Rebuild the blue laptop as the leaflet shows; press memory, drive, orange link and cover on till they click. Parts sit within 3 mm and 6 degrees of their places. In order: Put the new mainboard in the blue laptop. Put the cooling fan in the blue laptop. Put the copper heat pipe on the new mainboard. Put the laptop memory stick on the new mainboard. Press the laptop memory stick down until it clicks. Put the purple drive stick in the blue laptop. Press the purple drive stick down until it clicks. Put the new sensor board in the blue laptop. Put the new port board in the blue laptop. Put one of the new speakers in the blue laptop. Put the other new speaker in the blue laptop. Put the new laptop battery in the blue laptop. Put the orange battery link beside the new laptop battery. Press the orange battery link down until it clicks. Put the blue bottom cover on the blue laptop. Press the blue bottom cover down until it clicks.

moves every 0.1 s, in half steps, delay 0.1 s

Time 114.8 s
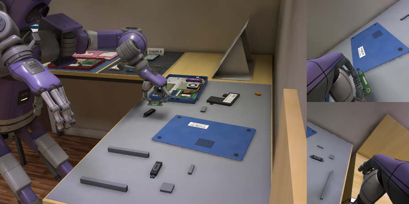C523 R437573408500600500582500443096t515488623i521606624m504606625r487607622e355558395 L499613519499600499405499532018t518476607i518432608m506455563r490457556e465563606

L523496634
L518498635e392446579
L523500631500500503500e399452560
L532500628e417462538
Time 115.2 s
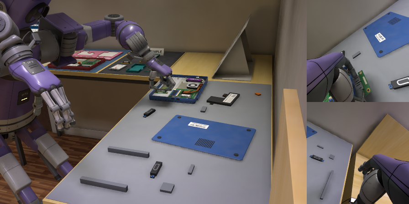C523 R437572408500600500582500443096t515488623i521606624m504606625r487607622e355558395 L504612547499600499405499533018t518476607i518432608m506455563r490457556e442552622

L540504624502502501500e438470524
L550504624500502500500e453480517
L552508625e471490509
L555508625e488496503
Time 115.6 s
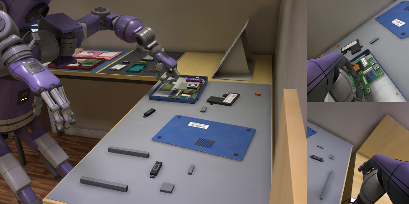C523 R437573408500600500582500443096t515488623i521606624m504606625r487607622e355558395 L513613574497600499406498533018t518476607i518432608m506455563r490457556e432547626

L554510622e499508502
L553512621500502500500
L553514621
L551516617
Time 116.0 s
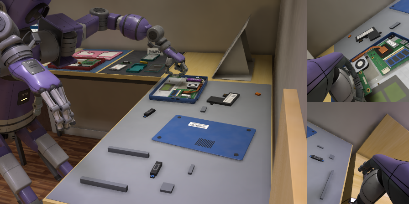C523 R437573408500600500582500443096t515488623i521606624m504606625r487607622e355558395 L524615600497600498406498534018t518476607i518432608m506455563r490457556e434550626

L538526587
L522532554
L511524526
hold
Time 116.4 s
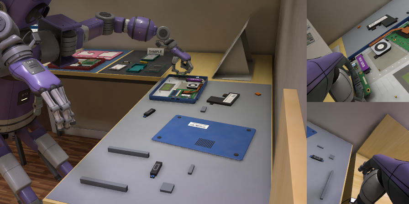C523 R437573408500600500582500443096t515488623i521606624m504606625r487607622e355558395 L531621616497600498406498534018t518476607i518432608m506455563r490457556e439554624

L500502500502502501500
hold
hold
hold
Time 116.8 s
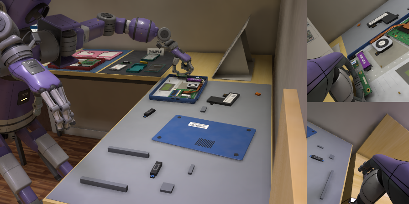C523 R437573408500600500582500443096t515488623i521606624m504606625r487607622e355558395 L531621617496600499406497535018t518476607i518432608m506455563r490457556e440554624

L501504498
L504508498
L504510498500500503500
L502510501
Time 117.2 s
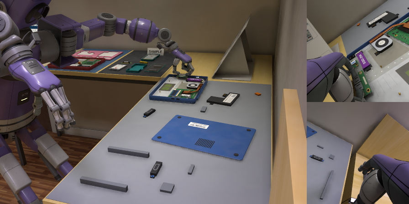C523 R437573408500600500582500443096t515488623i521606624m504606625r487607622e355558395 L531622616496600499406496535018t518476607i518432608m506455563r490457556e441555624

L500508500500500500500
L500508500
L500506500
L500506500
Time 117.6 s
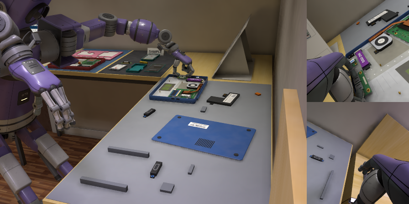C523 R437573408500600500582500443096t515488623i521606624m504606625r487607622e355558395 L531624616496600499406496535018t518476607i518432608m506455563r490457556e441555623

L500506500
hold
L500504500t499491496i501510497
hold
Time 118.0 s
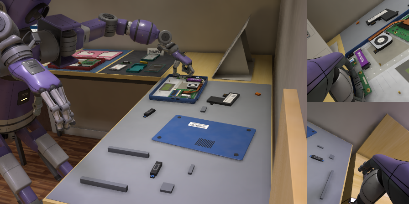C523 R437573408500600500582500443096t515488623i521606624m504606625r487607622e355558395 L531625616496600499406496535018t518476607i518432607m506455563r490457556e441555623

L500500500
hold
hold
hold
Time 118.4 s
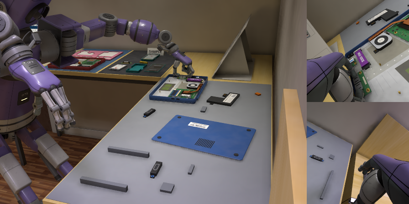C523 R437573408500600500582500443096t515488623i521606624m504606625r487607622e355558395 L531625616496600499406496535017t517476607i517432608m506455563r490457556e441555623

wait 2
L500502500t500493497i502509497
Lt500497499i501504499
Lt500501500i500499500
hold
L500498500t499502500i499498500
L500492500t499503500i499497500
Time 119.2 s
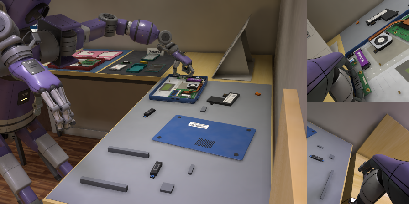C523 R437573408500600500582500443096t515488623i521606624m504606625r487607622e355558395 L531625616496600499406496535019t517477607i517430608m506455563r490457556e441555623

L500482500t499505500i499495500
L500472500t500503500m500501503r500501503
L500464500m500501507r500501505
L500462500m500502507r500501505
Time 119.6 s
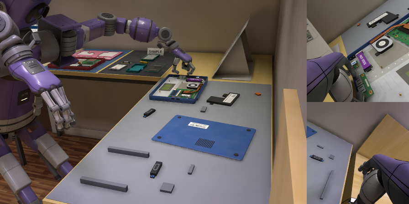C523 R437573408500600500582500443096t515488623i521606624m504606625r487607622e355558395 L531619616496600499406496535025t517481607i516425608m506456566r490458558e440554624

L500476500m500500506r500501506
Lm500500505r500501505
Lr500501504
L500500500
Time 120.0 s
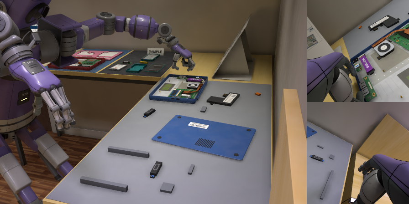C523 R437573408500600500582500443096t515488623i521606624m504606625r487607622e355558395 L531616616496600499406496535025t517481607i516425608m506457573r490460565e440553624

L500498497500504500500t500497500i501503500r500500501
L491496481500520500500t500495500i501506500
L482492460500538500500
L476490445502552501500i500504500
